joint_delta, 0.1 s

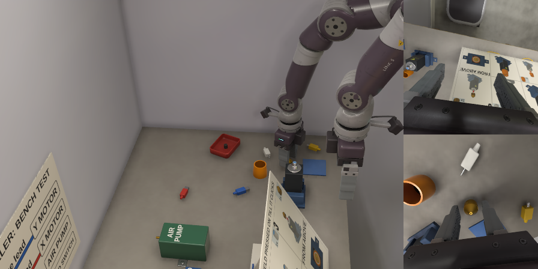R joints 11 61 33 70 0 16 -165, 458 -265 28, 0 0 -100, -43 -90 0, 42. L joints -18 7 25 120 0 27 18, 336 99 298, 0 0 -100, 0 100 0, 94. Torso joints 910. Base. Camera 459 957 1088, 16 -77 -62, -99 -15 -7

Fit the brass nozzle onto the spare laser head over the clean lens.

R500518499486500495501500 B500500500
